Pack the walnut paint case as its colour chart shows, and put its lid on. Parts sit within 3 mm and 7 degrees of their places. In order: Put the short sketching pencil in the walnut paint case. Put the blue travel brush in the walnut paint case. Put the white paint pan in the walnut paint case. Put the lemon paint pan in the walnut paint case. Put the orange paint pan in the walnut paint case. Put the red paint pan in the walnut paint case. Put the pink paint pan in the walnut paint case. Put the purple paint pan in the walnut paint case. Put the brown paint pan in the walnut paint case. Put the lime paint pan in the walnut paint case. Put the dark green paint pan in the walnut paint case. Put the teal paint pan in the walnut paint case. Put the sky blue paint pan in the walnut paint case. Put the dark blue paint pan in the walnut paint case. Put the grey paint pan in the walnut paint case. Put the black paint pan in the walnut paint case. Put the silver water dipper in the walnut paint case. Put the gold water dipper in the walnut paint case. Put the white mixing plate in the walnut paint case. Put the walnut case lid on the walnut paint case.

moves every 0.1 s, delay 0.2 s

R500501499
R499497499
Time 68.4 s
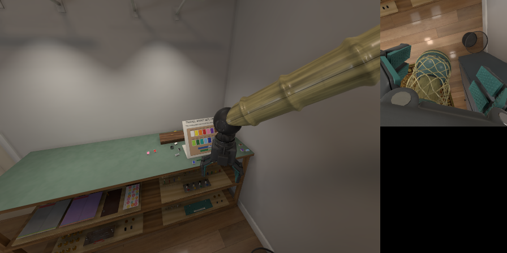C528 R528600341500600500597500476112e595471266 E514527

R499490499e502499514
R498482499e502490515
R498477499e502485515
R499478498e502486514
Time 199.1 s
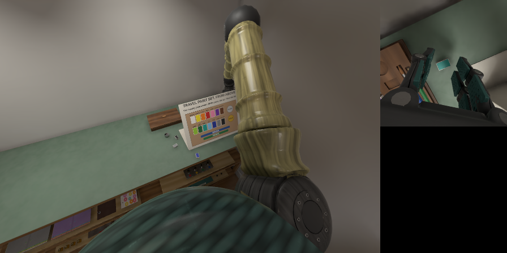C548 R578666464514599498484500401044e550522384 E467548

R503501500499469508500
R504503500499475507500
R503509500499485504500
R503512500
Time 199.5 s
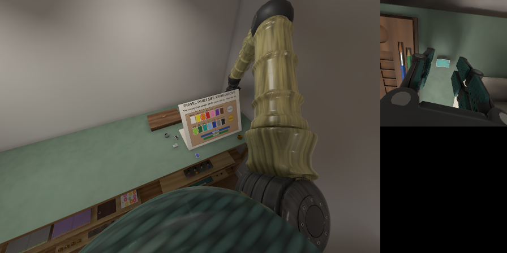C548 R580667464503600501531500405044e570522381 E467548

R501509500
hold
R499498498
hold
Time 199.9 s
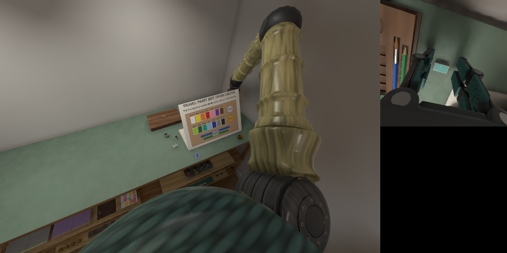C548 R581671464500600500539500408044e572525381 E467548

R499500499
R501507501
R502513501500501500500
R502511500
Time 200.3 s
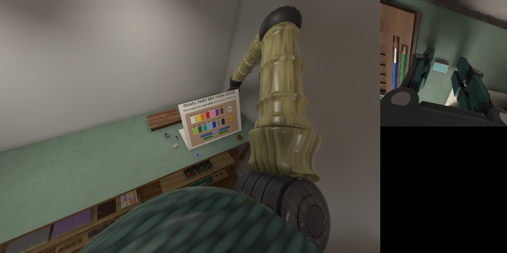C548 R581671464500600500539500408044e573526383 E467548

R499504500
hold
R498498499500500500500
hold
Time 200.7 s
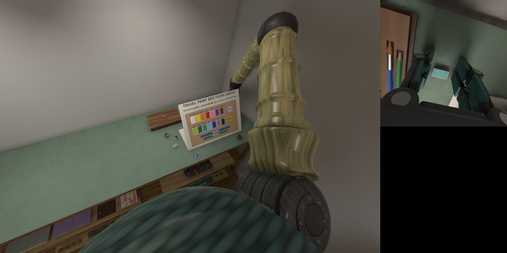C548 R581675464500600500538500408044e572528383 E467548

R499499499500500500479
hold
hold
hold
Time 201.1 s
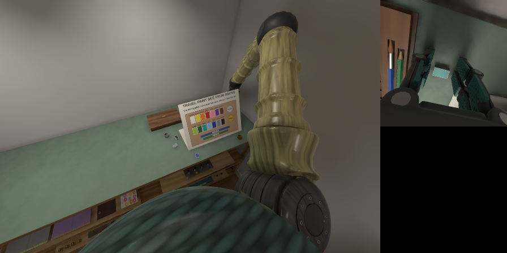C548 R581675464500600500538500408038e573528383 E467548

hold
R500500499500500500492
hold
hold
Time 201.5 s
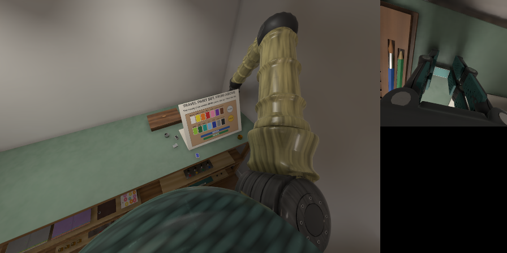C548 R581675465500600500538500408029e573528383 E467548

R500496499
R499490500
R492480505
R483474509
R470478517
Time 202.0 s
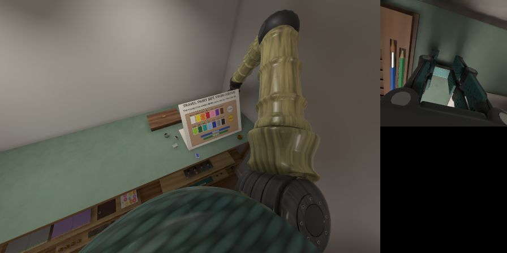C548 R580671465500600500538500408029e572526382 E467548

R459486524500499500500
R455494527e473513510
R456498527e476517510
R463502523501499500500
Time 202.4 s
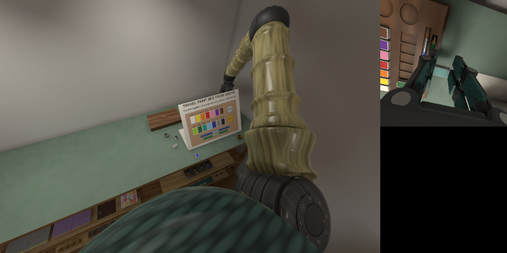C548 R565664475500600499539499408029e562526385 E467548

R471505519
R478506513
R486505508
R493503503
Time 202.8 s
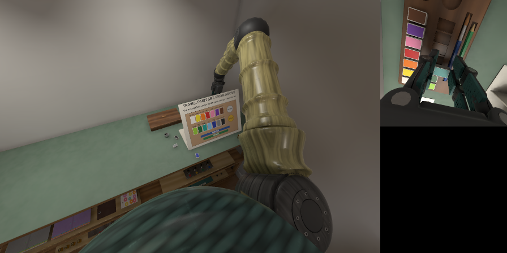C548 R551666483500600500540500408029e552534388 E467548

hold
hold
hold
hold
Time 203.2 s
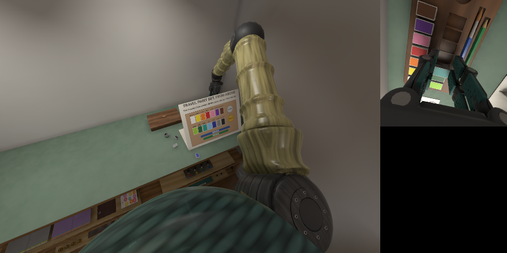C548 R550667484500600500540500408029e551535389 E467548

R500503499
R500506499
R499507500
R499505500
R499504499
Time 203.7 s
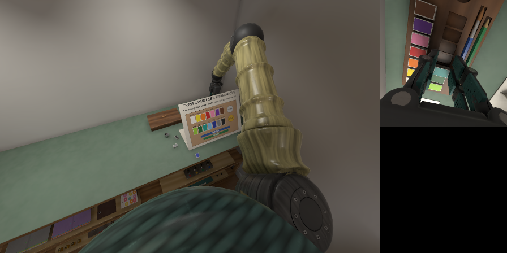C548 R550670484500600500540500408029e551537390 E467548

R500503499
hold
hold
R499500500500500500510
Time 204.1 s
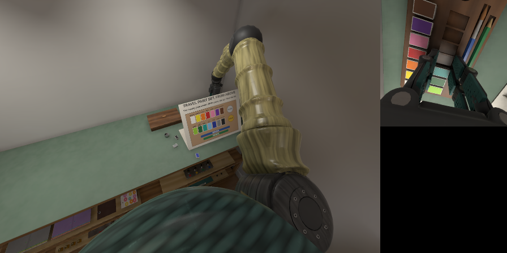C548 R550671484500600500540500408029e551538390 E467548

R499500500500500500506
hold
R500499499
R500498499
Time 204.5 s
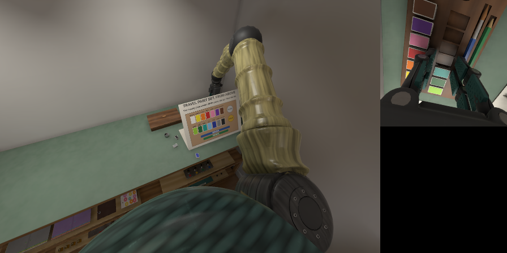C548 R549671484500600500540500408035e551538390 E467548

R500493499
R501487498500501500509
R511482492500505500500
R524481485500510500500
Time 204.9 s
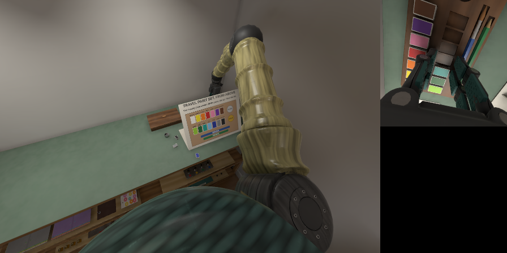C548 R550669484500600500539500408035e551536389 E467548

R537485477500519500500
R546491472500527500500
R549495471499532499500
R548496471499534499500e514483491
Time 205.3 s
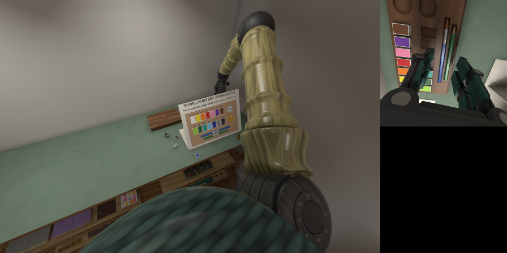C548 R564663476499600501514501401044e558526385 E467548

R544496471499534500500
R543496469500535500500
R540498466500535499500
R536499461499535499500
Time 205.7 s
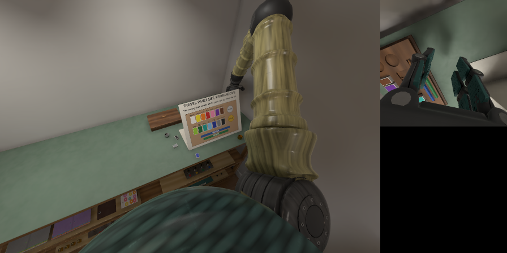C548 R584662463499600501463500407044e564518381 E467548

R531501456499534499500
R528503451499533499500
R523505447500529500500e507484489
R521507445500524500500e512484488
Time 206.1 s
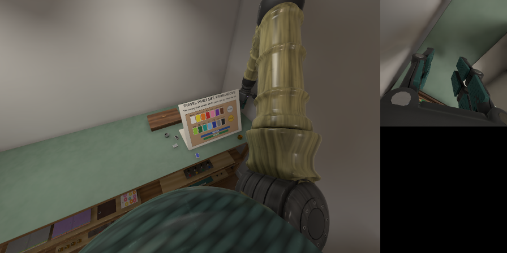C548 R599663445500600500422500437044e565511377 E467548

R520507445499514500500e517486487
R520506445e523486485
R523504447e528487483
R526502449e530488482
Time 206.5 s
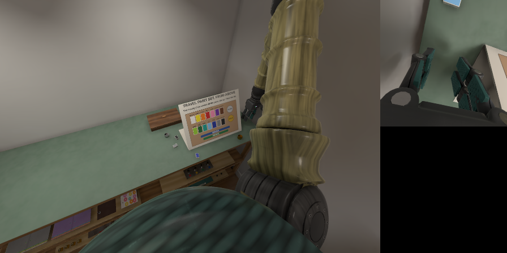C548 R608666421500600501410500457044e573504371 E467548

R527502457e529492483
R525504467e526497487
R518508479
R510511489
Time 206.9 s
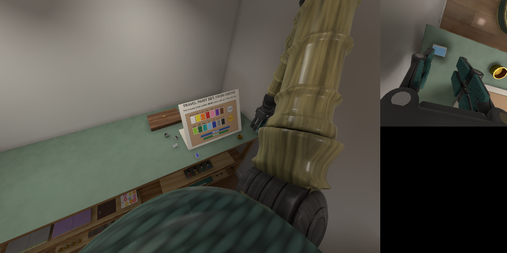C548 R619667403499600501410500457044e586501363 E467548

R504508496
hold
hold
hold
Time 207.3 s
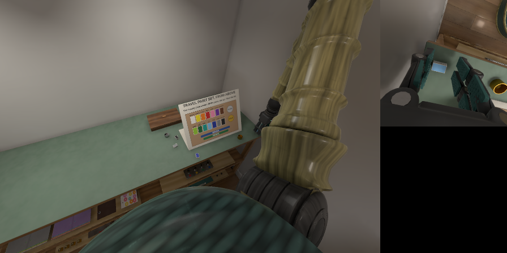C548 R622671399499600500410499457044e590503363 E467548

hold
hold
R499499500
R499499501
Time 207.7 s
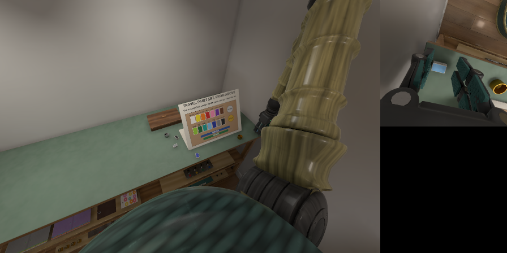C548 R622670400500600500410500457044e590503363 E467548

hold
hold
R499499499
hold
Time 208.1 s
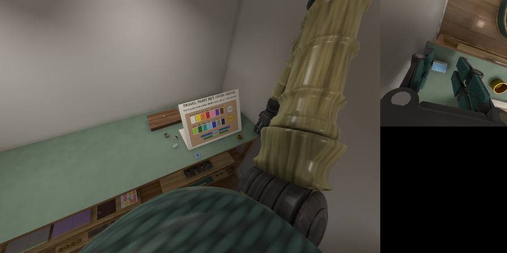C548 R622670400500600500410500457044e589503363 E467548

R500504499
R501511499500499500500
R501512499
R501507500
R500502499
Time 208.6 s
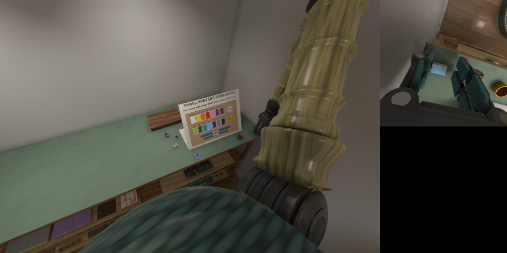C548 R622674400500600500410500456044e591506365 E467548

hold
hold
hold
R499499499500500499479
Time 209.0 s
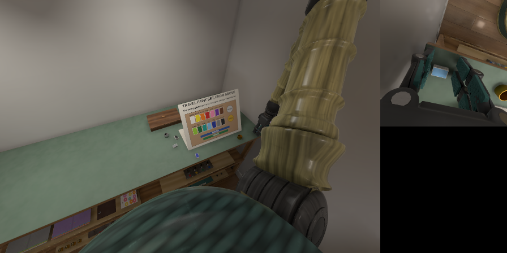C548 R622675399500600500410499456044e590506364 E467548

hold
hold
hold
R500500500
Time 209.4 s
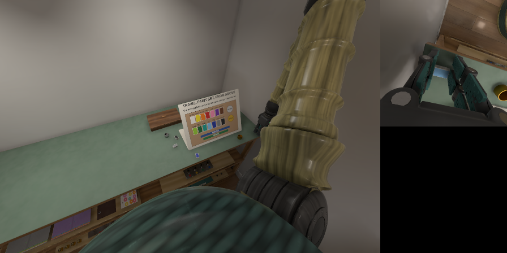C548 R622675399500600500410500456029e590506365 E467548

R500500500500500501492
R500500500
hold
hold
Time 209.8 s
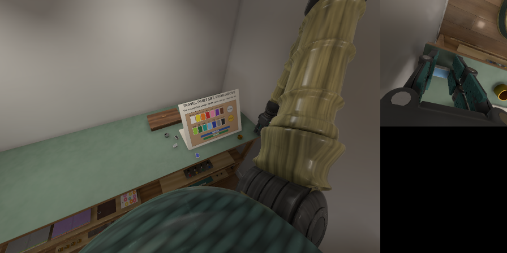C548 R622675400500600500410499456029e591506365 E467548

hold
hold
hold
R500500499
hold
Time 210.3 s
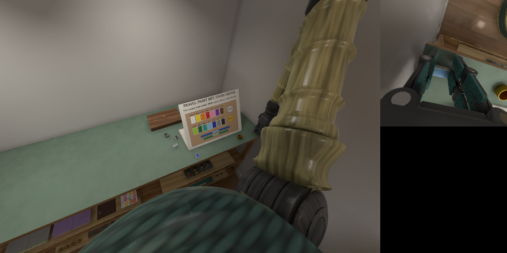C548 R623675400500600500410500456029e591506365 E467548

hold
R500495499
R498490500
R490482508
R480478518
R471481532500500499500
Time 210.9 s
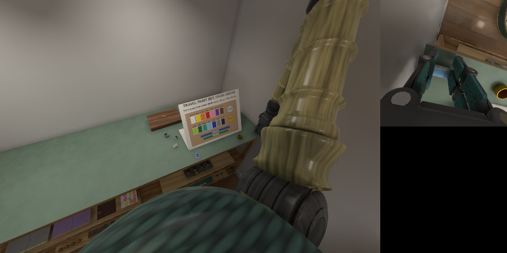C548 R622672400499600500410499456029e588503364 E467548

R467487542e465502515
R470492549
R477494553501499500500
R481497555501494501500
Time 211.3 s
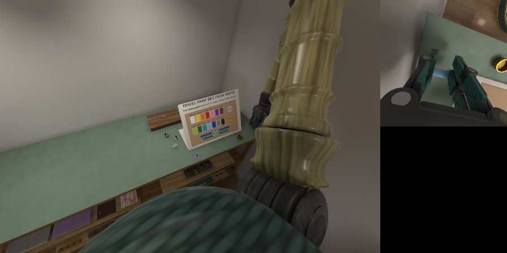C548 R610665414500600499410500456029e572503369 E467548

R481499557501487501500
R478500554501478500500
R474499551501470500500e498519511
R471498546501466500500
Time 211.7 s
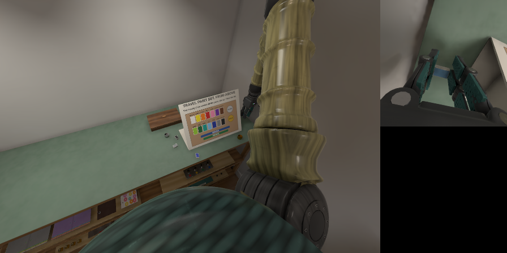C548 R601665439500600499417499444029e564511377 E467548

R470499541501465501500
R468499539501465501500
R468500537501464500500
R467500535501464500500
